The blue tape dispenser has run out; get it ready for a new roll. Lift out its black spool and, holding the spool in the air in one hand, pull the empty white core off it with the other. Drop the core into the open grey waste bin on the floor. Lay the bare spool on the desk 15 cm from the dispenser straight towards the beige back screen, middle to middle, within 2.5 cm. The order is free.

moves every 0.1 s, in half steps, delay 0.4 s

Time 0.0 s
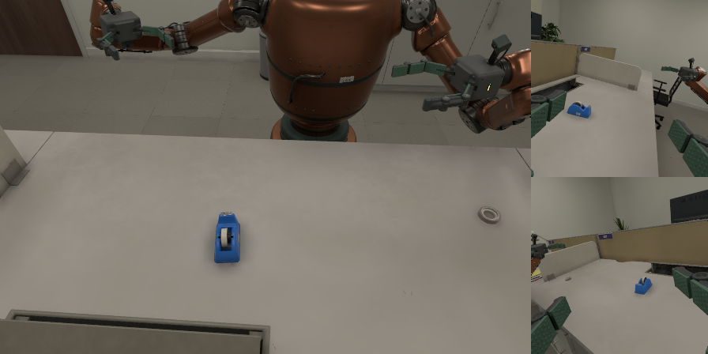C545 R426598463562507422422492438138e423640577 L578596412401507486486505599138e672656473

hold
E508498
E527492
E557484
E589475
E619467
E642460
E657456
E663454
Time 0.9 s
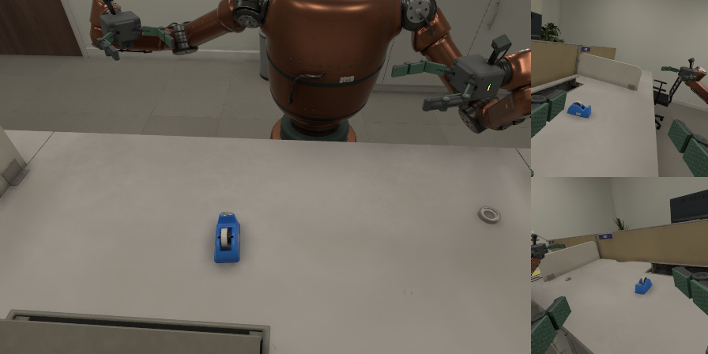C545 R426598463562507422422492437138e423640577 L578596412401507486486505599138e672656473

E659455
E646459
E624465
E595474
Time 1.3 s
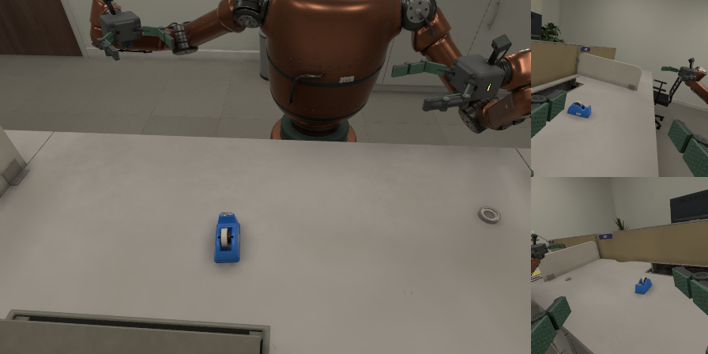C545 R426598463562507422422492437138e423640577 L578596412401507486486505599138e672656473

E561483
hold
hold
hold
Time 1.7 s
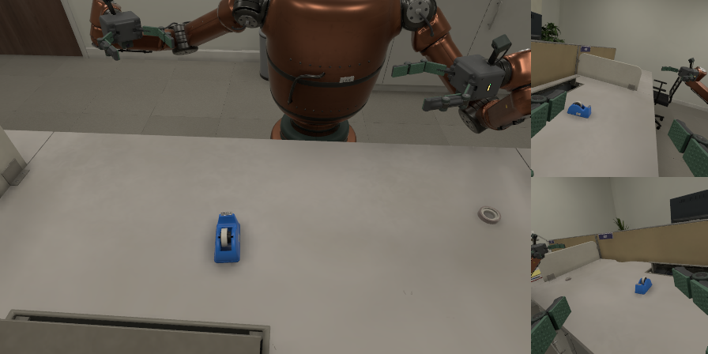C545 R426598463562507422422492437138e423640577 L578596412401507486486505599138e672656473

hold
hold
hold
hold
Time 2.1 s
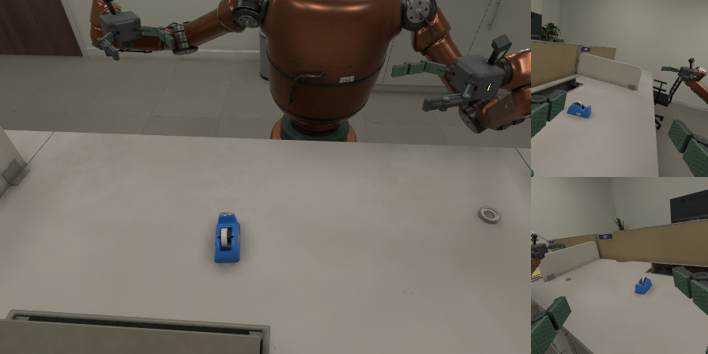C545 R426598463562507422422492437138e423640577 L578596412401507486486505599138e672656473

E494501
E481501
E462503
E439504
E416506
E395507
E375508
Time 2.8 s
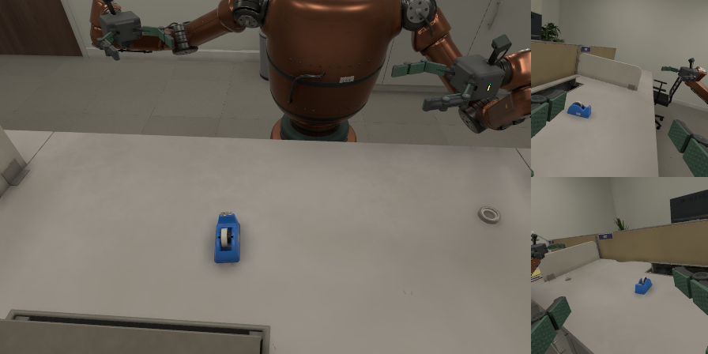C545 R426598463562507422422492437138e423640577 L578596412401507486486505599138e672656473

E357509
E341511
E329512
E319512
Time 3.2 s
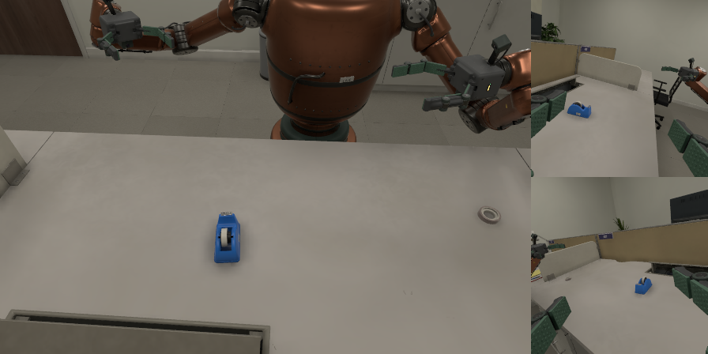C545 R426598463562507422422492437138e423640577 L578596412401507486486505599138e672656473

E313512
E309513
E310513
E313513
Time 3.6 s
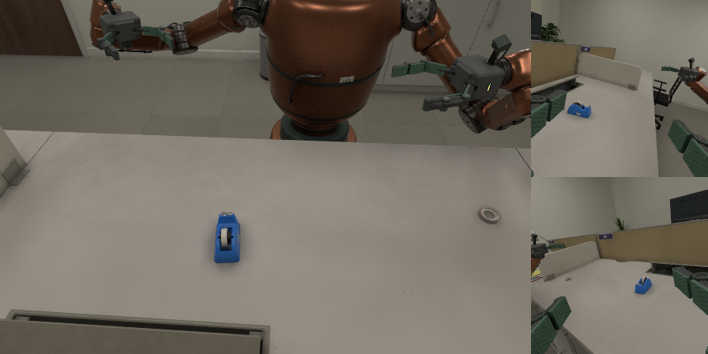C545 R426598463562507422422492437138e423640577 L578596412401507486486505599138e672656473

E320512
E329511
E342510
E357509
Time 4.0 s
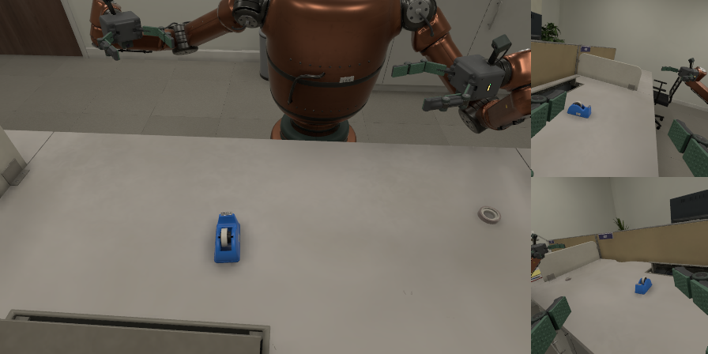C545 R426598463562507422422492438138e423640577 L578596412401507486486505599138e672656473

E376509
E396507
E418506
E441504
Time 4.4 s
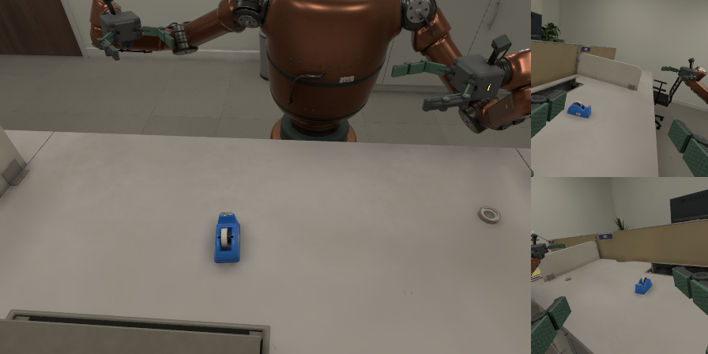C545 R426598463562507422422492437138e423640577 L578596412401507486486505599138e672656473

E465502
hold
hold
hold
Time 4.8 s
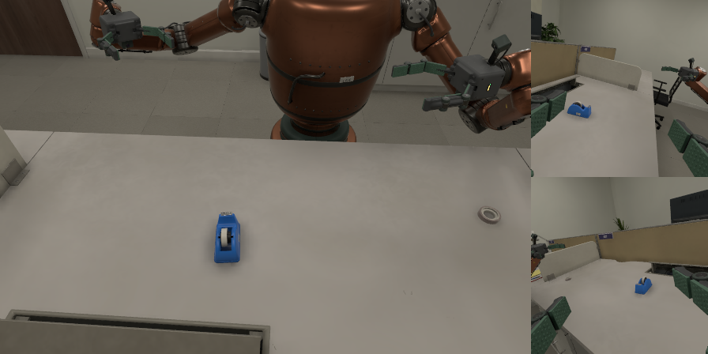C545 R426598463562507422422492437138e423640577 L578596412401507486486505599138e672656473

hold
hold
hold
R501500492504502502460
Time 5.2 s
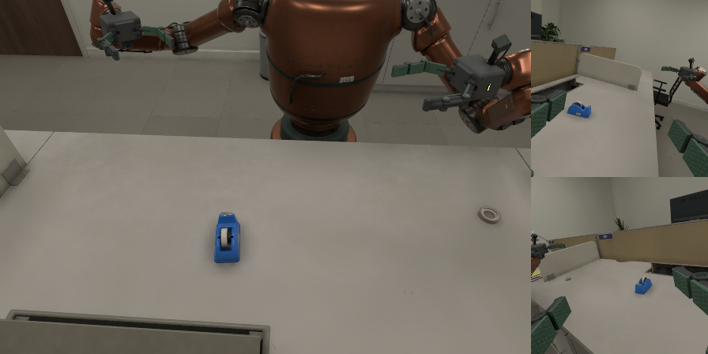C545 R426598463562507422422492437138e423640577 L578596412401507486486505599138e672656473

R500500482507504505460
R502500466515508508460
R506502452521512511460
R512506435527516513460
R518510422530520516460
R527514411532522518460
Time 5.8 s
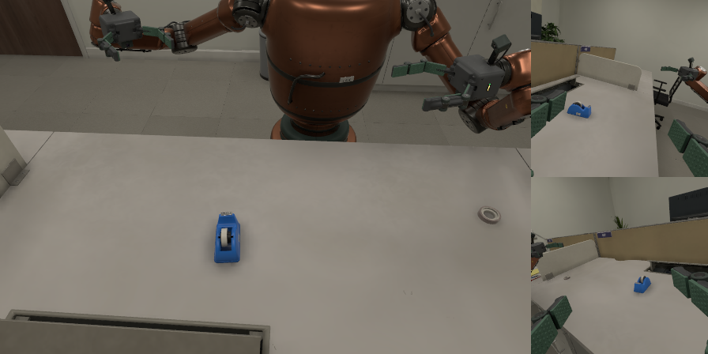C545 R426598460560512421421493439126e421637577 L578596412401507486486505599138e672656473

R536518404534524518460
R547524399532524518461
R555528396532526518500e450340427
R563532395528524518500e459340406
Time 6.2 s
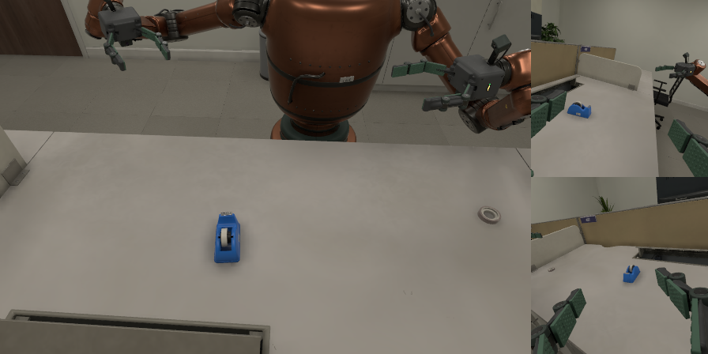C545 R428599449551529419416496445094e412620575 L578596412401507486486505599138e672656473

R569536398526524515500
R573540400521522513500
R574544402519522510500e492400354
R576546404515522510500
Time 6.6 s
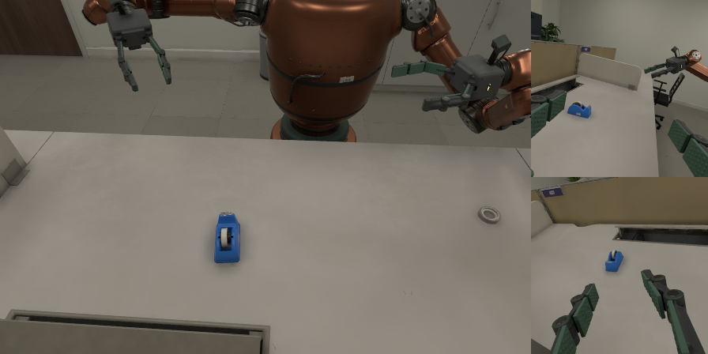C545 R438604428533553422409496459053e403593562 L578596412401507486486505599138e672656473

R576546404513522508500
R576550408509520507500
R575552410508520503500
R575556410504518500500
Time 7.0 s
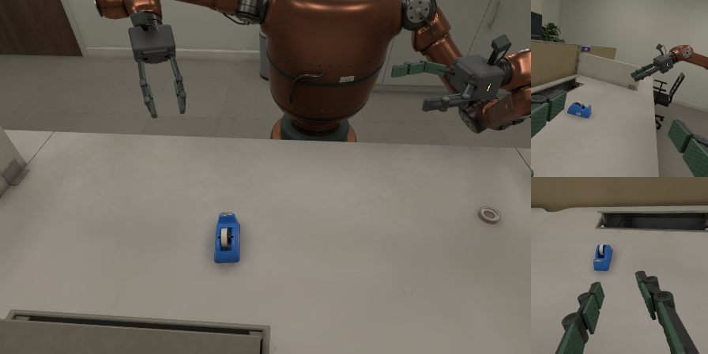C545 R452613410519565426405494471051e401572537 L578597412401507486486505599138e672656473

R573558410502518498500e572446356
R567562413498518496500e572464368
R560562421495516493500e571482382
R546558433493514491500e558500404
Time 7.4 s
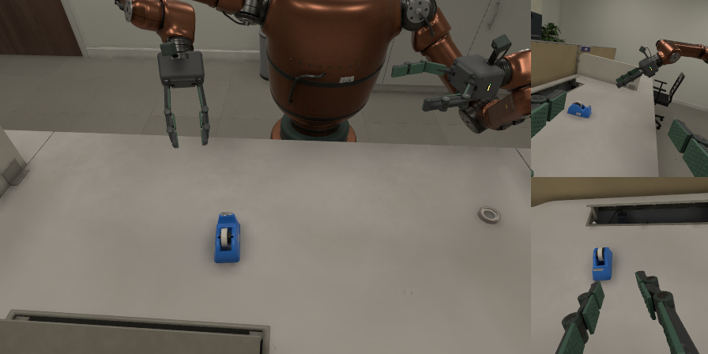C545 R465622393508569428402493482051e409557509 L578596412401507486486505599138e672656473

R535548446491510491500e543510429
R521532462493508491500
R509520475495506495500 L500498502
hold
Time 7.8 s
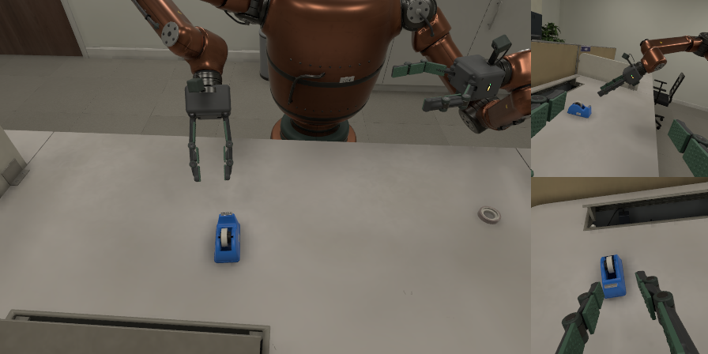C545 R476632380504568427401496491051e422552486 L578596412401507486486505599138e672655473

hold
R500498500498500500500
hold
hold
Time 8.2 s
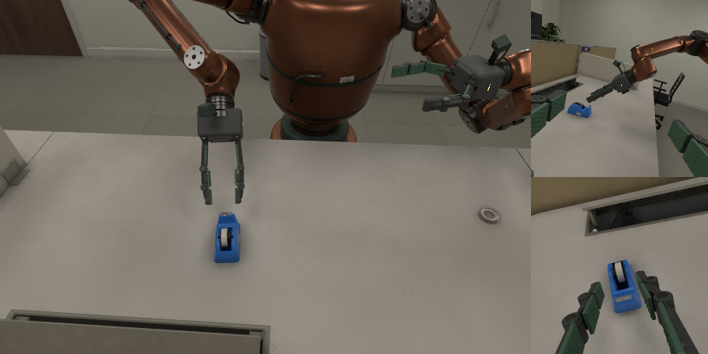C545 R480639373503566425400500495051e426554480 L578596412401507486486505599138e672655473

R499510490500500500491
R499520478500500500482
R498530466
R501530462500500498480
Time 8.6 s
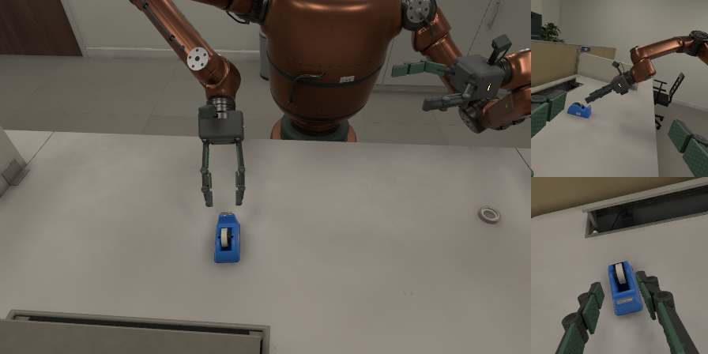C545 R480639373503565424400500496051e426554480 L578596412401507486486505599138e672656473

R500526466
R501522474
R500516480
R500512486
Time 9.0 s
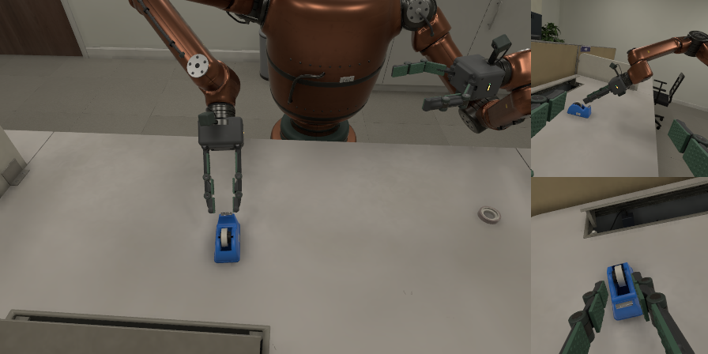C545 R480643367503565424400500496026e429556475 L578596412401507486486505599138e672656473

R499506492
hold
hold
R500500500500500500484
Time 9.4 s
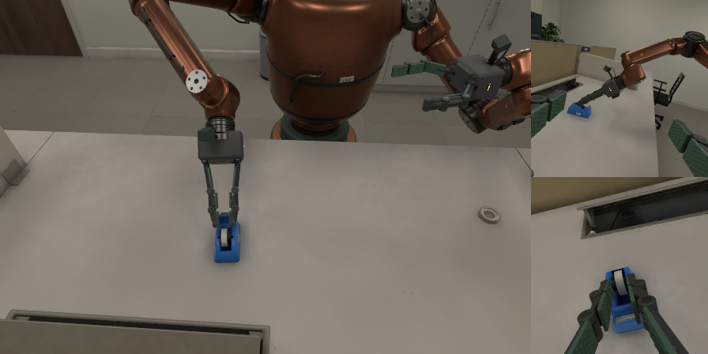C545 R480647363504565424400501496023e432558472 L578596412401507486486505599138e672655473

R500500500
hold
hold
hold
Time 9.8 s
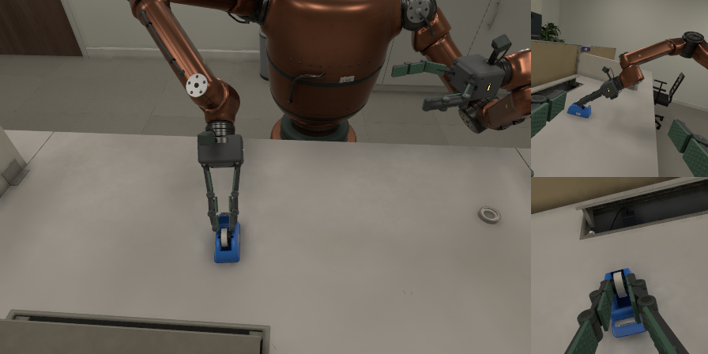C545 R480647363504565424400501496023e432558471 L578596412401507486486505599138e672656473

hold
hold
hold
R500492496 L496500500498500496460
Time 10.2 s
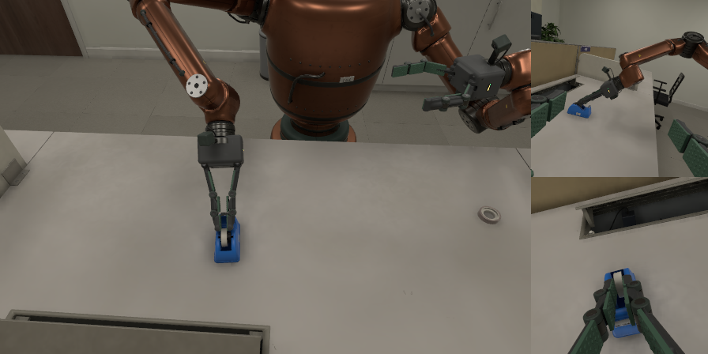C545 R480647363504565424400501496012e432558471 L578596412401507486486505599138e672656473

R501486492 L490500499497500492460
R499482488 L480502498494500483460
R499480490 L472504497491502477460
R500468496 L456506497490502469460
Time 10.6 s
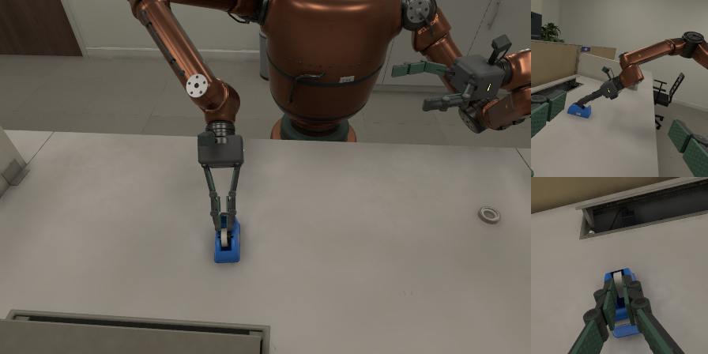C545 R480647362504565424400501496012e432558471 L578596412401508486486506599137e672655473

R499456508500500498500 L442506499488504464460
R496446530503500490500 L425510505487504460460
R491446555507500479500 L414512510487504460460
R488452583508498471500 L399516516487506460460
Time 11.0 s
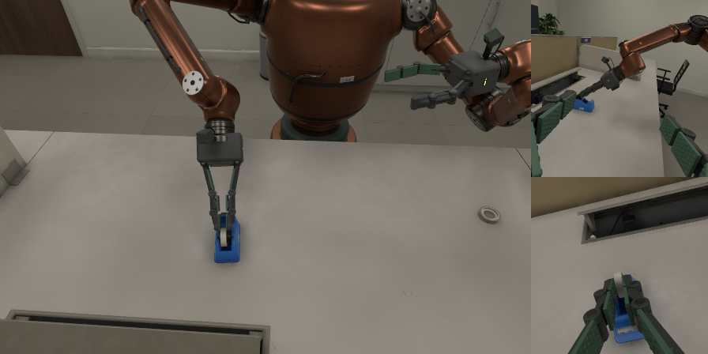C545 R480642361504565424400501496012e433556472 L572597411404522486489513599106e674648467

R485460605510498467500e424498608 L389518521486506462460e441418404
R483468621510498469500e427500618 L382522526488508466462
R485476625510498471500 L380524528489510471500
R485482627509498473500 L380524530491510477500
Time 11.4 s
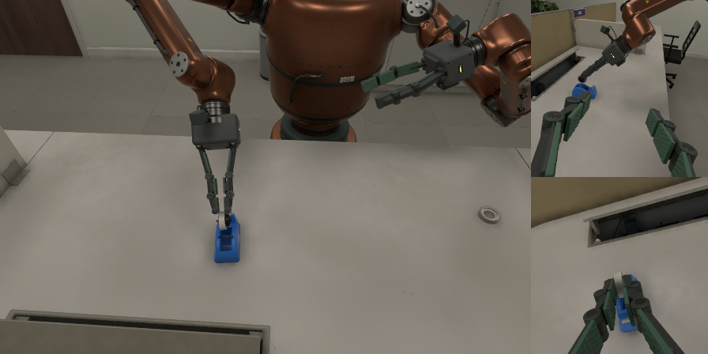C545 R478633372512567427401513496012e425554482 L555600413411544487497523597069e672632452

R485486627509500473500 L379526532490510481500
R482488629509500473500 L379528532492512485500
R484488629509498473500 L381528532494512487500
R485488625509498473500 L381530532495514491500
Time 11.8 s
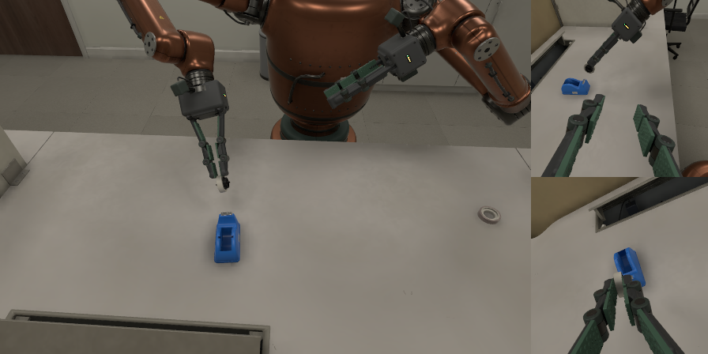C545 R475628394524568430405530497012e412556504 L534604417420559488507529595036e656620436

R486486617509498473500e475580640 L381534532495514495500
R490486601509498475500 L385538530494516501500
R492486584507498479500 L394538525495518507500
R495490558506498485500 L411536519495516509500
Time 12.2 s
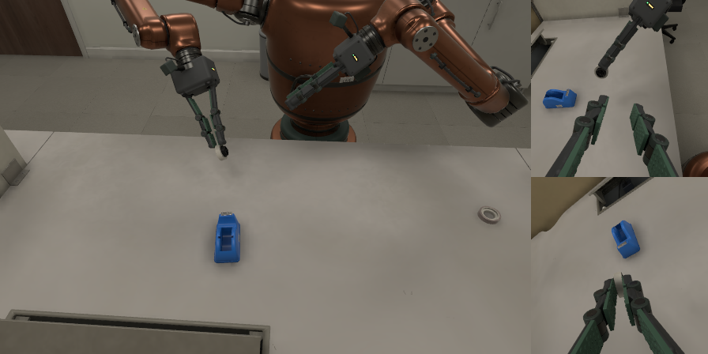C545 R472626416535566434411546499012e402569529 L512610423424565492517532593036e637615427

R496492536503498488500 L428532513497514512500e451546508
R498494518 L451522508497510512500
L471516505499508510500
L488506503
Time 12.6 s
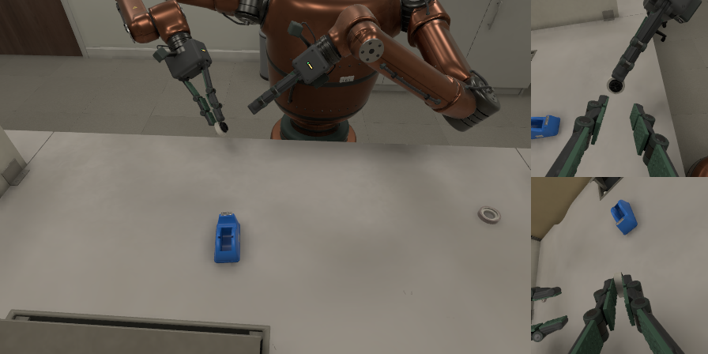C545 R470624430543564436417556500012e400581548 L495616426422563497525535590036e622618425

hold
hold
hold
L488510503
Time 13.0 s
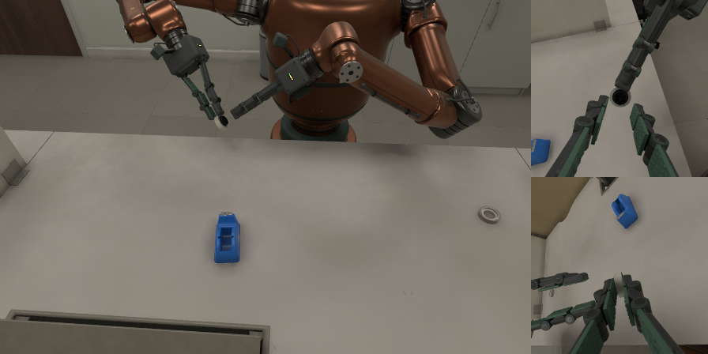C545 R470623432545563437419558500012e401583551 L488619427419558501528538588036e618624427

L473520503500500500497
L463526504500500500497
L466524502
L474518501
L482512502
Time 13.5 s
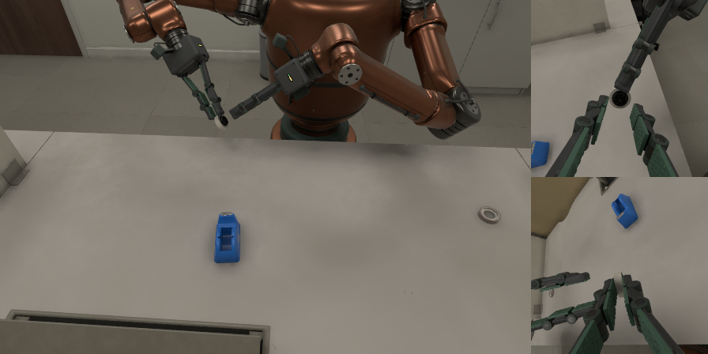C545 R470623432545563437419558500012e401583551 L486621428419558501528538588036e616624427

L490506499
hold
L500500500
L502500502500500502482
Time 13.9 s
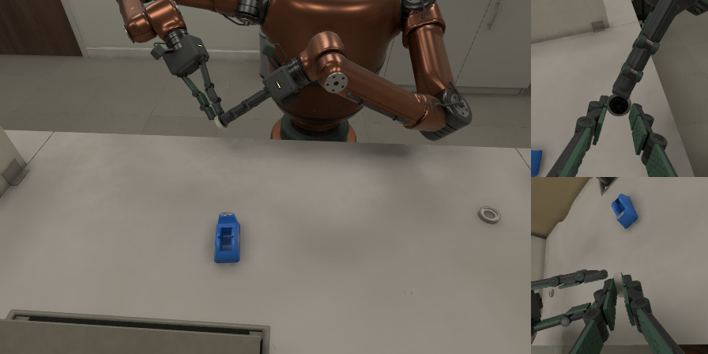C545 R470623432545563437419558500012e401583551 L481625428419558501528538588033e612626427

hold
hold
hold
hold
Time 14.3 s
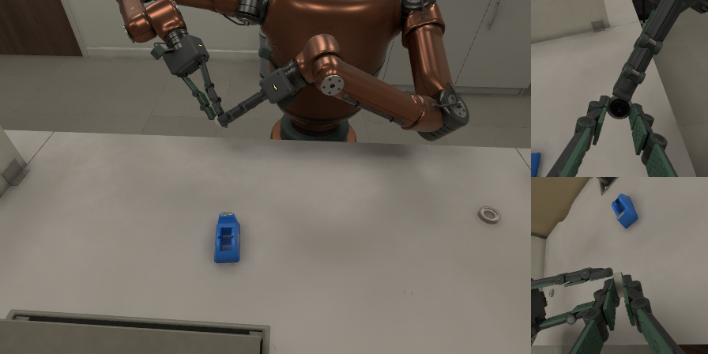C545 R470623432545563437419558500012e401583551 L480625428419558501527538588032e612626428

R500500500
hold
R500500500500502500500
hold
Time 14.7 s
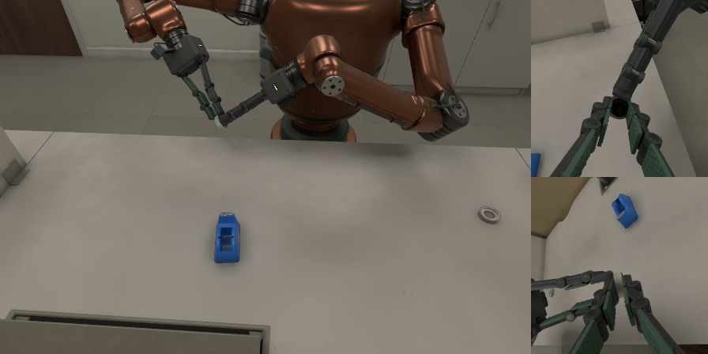C545 R470623432545563437419558500012e401583551 L480625428418558500527538588023e612626428

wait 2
R492506501
R482512502
R476518501
R474518501
R474518501
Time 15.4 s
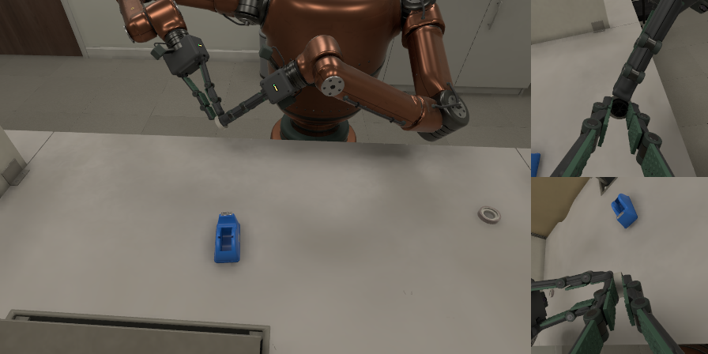C545 R470623432545563437419558500012e401583551 L480625428418558501527538588023e612626428

R476516501e503504510
R484512502
hold
L500500500
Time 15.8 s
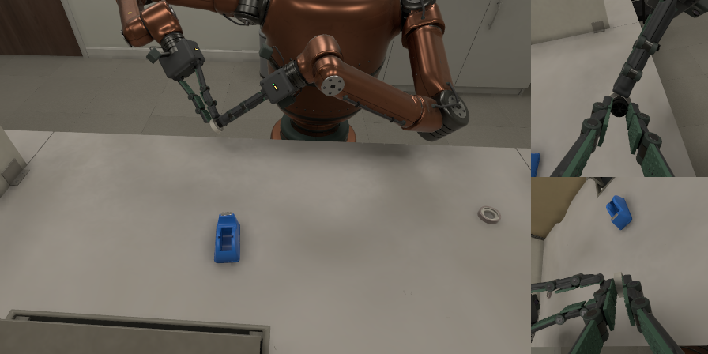C545 R466626432545563437419558501012e401586554 L480625428418558500527538588023e612626428

hold
R500498500
hold
hold
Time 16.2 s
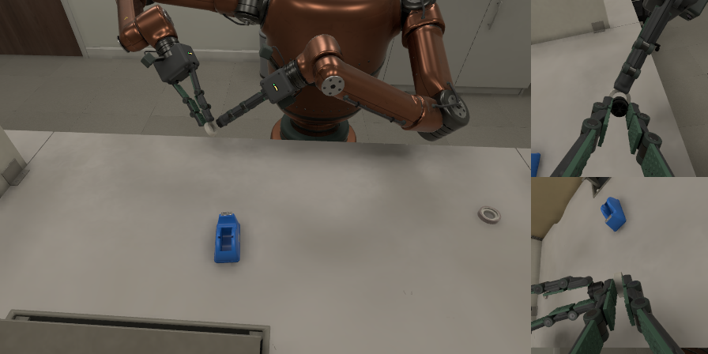C545 R463628432545563437419558501012e401586555 L480625428418558500527538588023e612626428

R502498500
hold
R502498500
R500498500
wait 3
R501500512 L494494501500496500500
R499502524498498498500 L486490500502492502500
R494506546498496496500 L476484499503488504500
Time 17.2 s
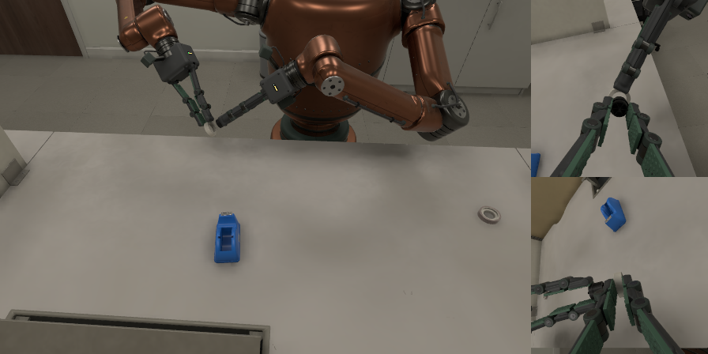C545 R463628432545563437419558501012e401586555 L480625428418558500527538588023e612626428

R492510566497494496500 L470480494505482507500
R489518587497492494500 L468478482507478509500
R487528603495492493500 L468476468509474509500
R486540613495490491500 L472482446509470509500
R484550613493490493500e591586626 L476486429509468511500
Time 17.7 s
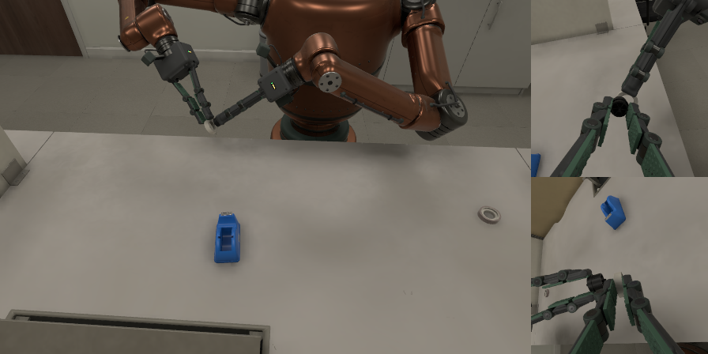C545 R462629437546562437419559499012e403592563 L477624427417556497522537590023e609625428

R483562609493490493500 L485494411509466511500
R482574601495490495500 L490500402509468511500
R481588586495492495500 L496506397509470511500
R479600572494492497500 L500510397509472509500
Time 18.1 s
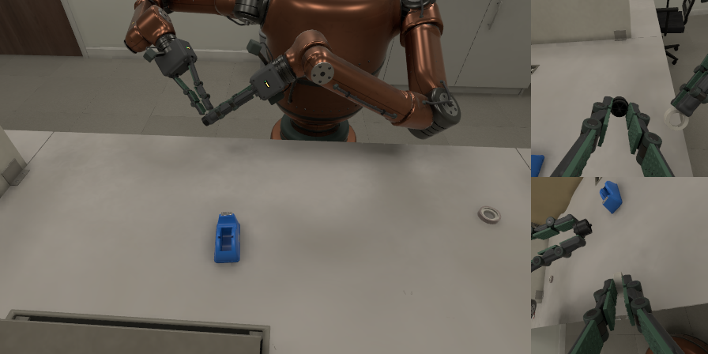C545 R459634456552558437422562493012e416609586 L472620420416553486505532594023e605624427

R477612554494494499500 L507514396509472509500
R478618536494496503500 L509518396507474509500e495514507
R478622515493500505500 L511522397507474509500e493516509
R480624502495502507500 L512524399507476509500
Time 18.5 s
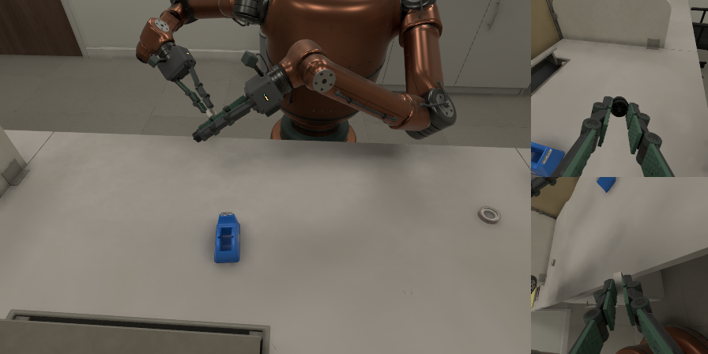C545 R456648473557552437425565486012e435622602 L470620403417548473485526595023e603626428

R480622485495502509500 L514522399507476509500
R479622473497504512500 L516526399505476507500
R481620459496504514500 L516530399505476507500
R482616451496506514500 L518532401505476509500
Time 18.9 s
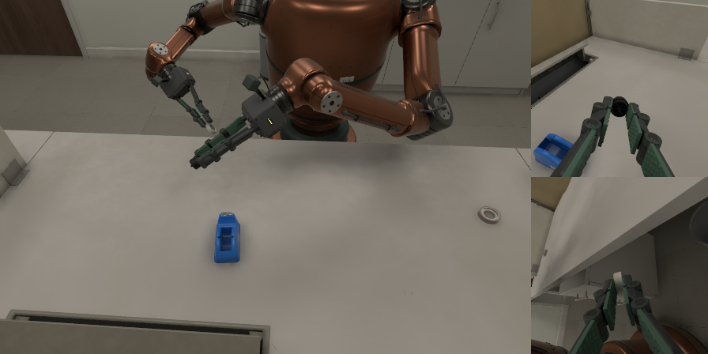C545 R452670479558549435425563481012e445634603 L471624384419546463468520593023e602627429

R483612443496506516500 L518534403507476509500
R483608438496508516500 L518536405507474509500
R482604431498510518500 L520538406507474509500
R483600425498510518500 L519542408507474509500
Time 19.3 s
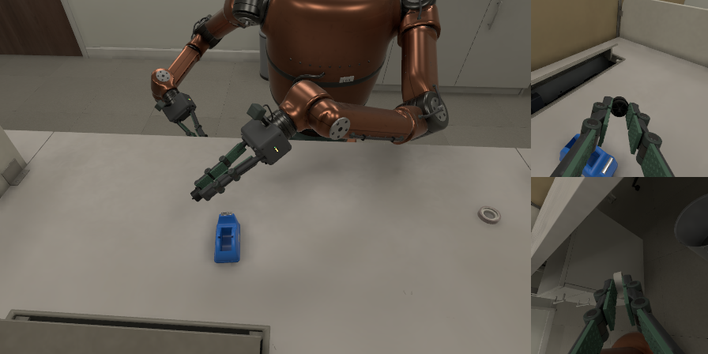C545 R448695472553551432420557481012e447647596 L474629363424544452453513587023e600628430

R483596421498510520500 L519548410507472509500
R484594417498510520500 L519554414507472509500
R482590413499512522500 L517558426505478507500
R485586410499512522500e515554423 L515560439
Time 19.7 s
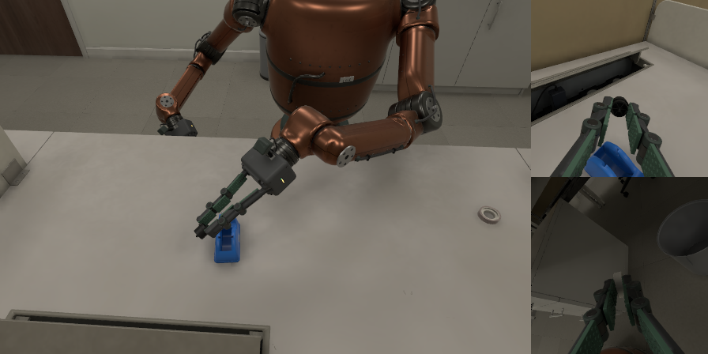C545 R445712462546553429415550483012e448659585 L477636348429542444441507580023e595627430

R485580406499512524500 L511556457
R484578401499514524500 L507548473500498500500
R482574399499514526500 L504538486
R482570397499514526500 L501528494
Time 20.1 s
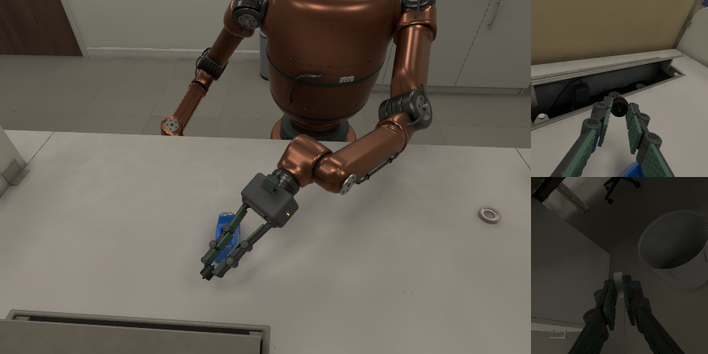C545 R442729446535557425409539487012e450669572 L480646333436542436429500571023e589626431

R485564395499514528500 L500520498
R485558395501516528500e518530403 L500514500
R485548408501514526500 L500508500
R487536422501512522500
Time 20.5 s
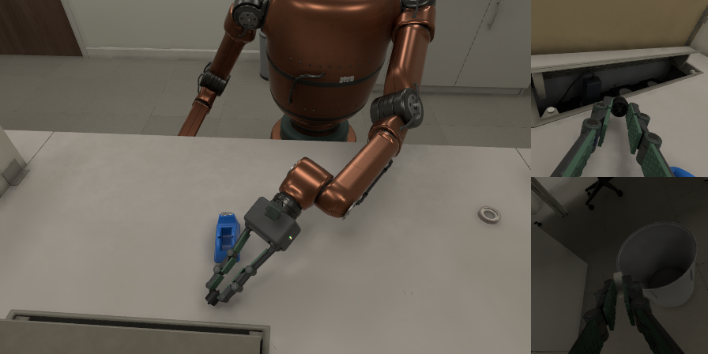C545 R439745426519560422403523494012e453678555 L481655328436542435429500570023e585626433

R489524444500510516500
R493514461501506510500
R496508479501504506500
R497504488
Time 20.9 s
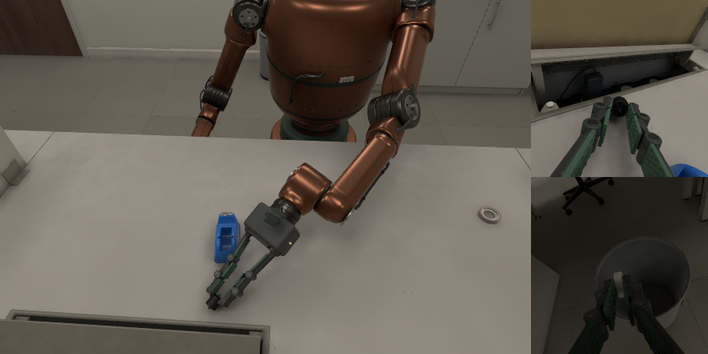C545 R436755408503561421400507502012e456682538 L481657328436542435429500570023e584627433

R498504496500502502500
hold
hold
hold
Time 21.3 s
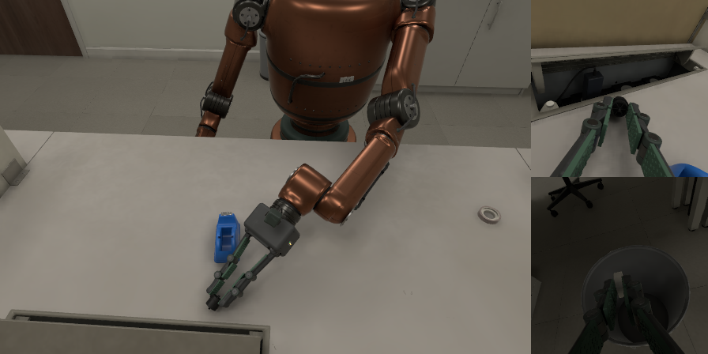C545 R435757403497562421400502505012e457683533 L481657328437542435428500570023e584627433

R500498500
hold
R500498500500500500528 L502500500500500500519
hold
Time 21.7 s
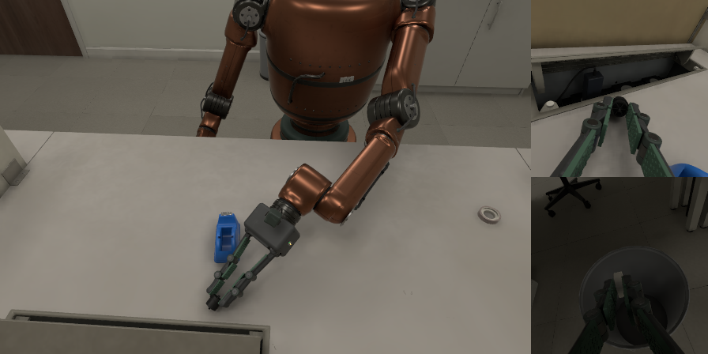C545 R435757402496561421400501506012e457683532 L481657328436542435429500570023e584627433

hold
L500498502
hold
hold
R501496508500498498500 L505492505
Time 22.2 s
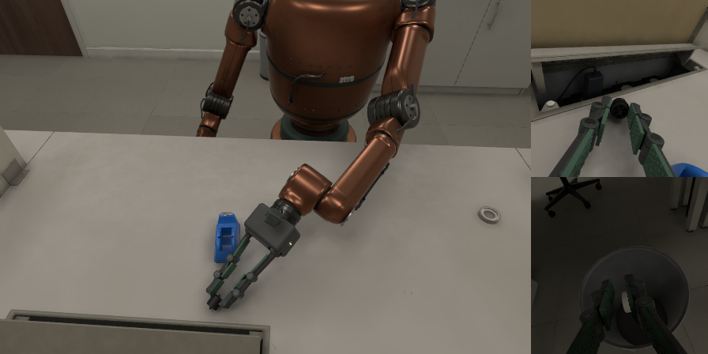C545 R435757402496561421400501506027e457683532 L481657328437542435429500570035e584627433

R503488523501496494500 L511482509
R507478545499494488500 L520464519
R510468566500492484500 L525446527e553518492
R512458582500490480500 L532430534
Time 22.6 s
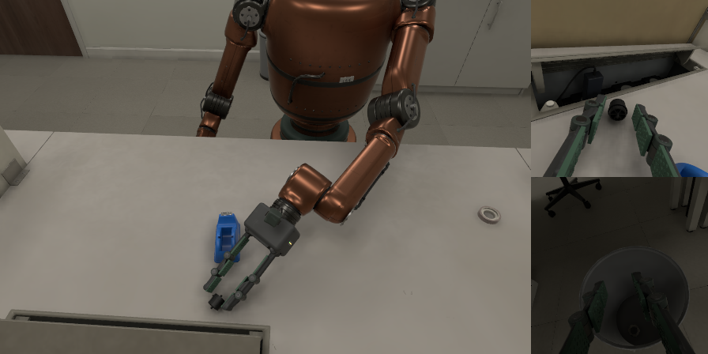C545 R435757403497562421400502505040e457683533 L481657328437542435428500570042e585627433

R513448592501488478500e489478591 L536418537
R515446592499488476500 L534416534
R514450584499490478500 L530426532
R510460564500492482500 L523444525
